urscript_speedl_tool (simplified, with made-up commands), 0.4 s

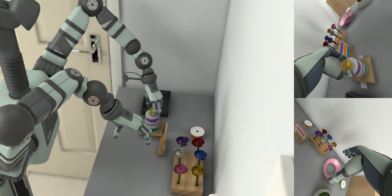R -39 807 771, 0 100 0, 100 0 -4, 81, tips 13 -10 103, 18 89 104, 3 90 105, -11 90 102. L 30 997 1103, 0 100 0, -47 0 88, 41, tips 12 -12 105, 20 -66 105, 5 -66 105, -8 -34 55. Base. Camera 1112, 1 65 76, 100 -1 0

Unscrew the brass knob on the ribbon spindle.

right: speedl(in_tool([0.001, 0.001, 0.000, 0.00, 0.00, 0.00]), a=5)
right: rq_move(0)
right: set_thumb([0.000, 0.000, 0.000])
right: set_index([0.000, 0.000, 0.000])
right: set_middle([0.000, 0.000, 0.000])
right: set_ring([0.000, 0.000, 0.000])
left: speedl(in_tool([-0.002, 0.001, -0.001, 0.02, -0.01, 2.00]), a=5)
left: rq_move(124)
left: set_thumb([0.000, 0.000, 0.000])
left: set_index([0.000, 0.000, 0.000])
left: set_middle([0.000, 0.000, 0.000])
left: set_ring([0.000, 0.000, 0.000])
set_base([0.000, 0.000, 0.000])
